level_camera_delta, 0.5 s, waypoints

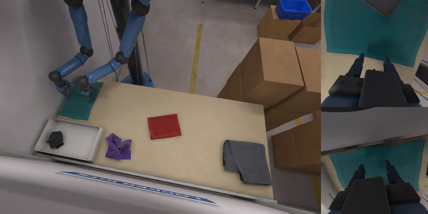R -761 1099 638, -13 99 2, 18 0 98, 61. L -582 1101 606, -24 97 4, 18 0 98, 58. Base. Camera 1186, 0 91 42, 100 0 0

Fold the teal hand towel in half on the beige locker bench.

R496567500501500501500 L497565497500500500500 B500500500
